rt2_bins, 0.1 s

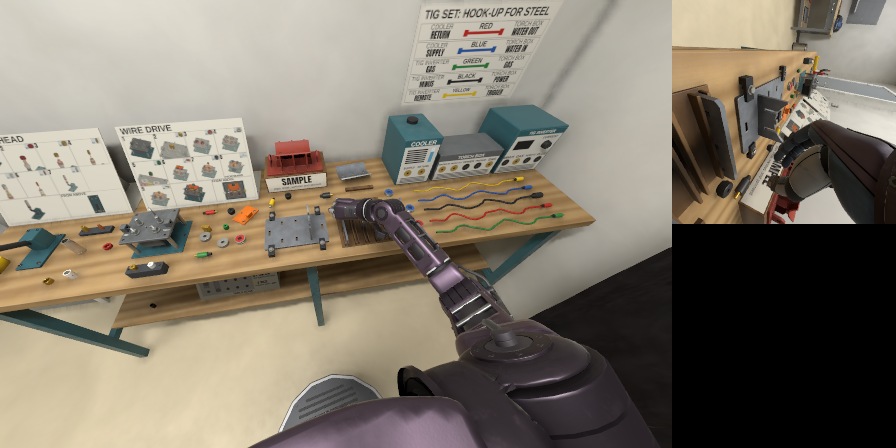R 598 -210 107, 82 -14 -56, 14 99 -3, 17, tips 12 25 104, 20 53 105, 6 54 105, -9 34 55, -18 32 50. Base. Head -19 50. Camera 123 -28 637, 61 -21 -77, -33 -94 0

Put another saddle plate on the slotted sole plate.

0 123 111 128 129 129 128 201 128 128 128 128 128 128 128 128 128 128 128 128 128 128 128 128 128 128 128 128
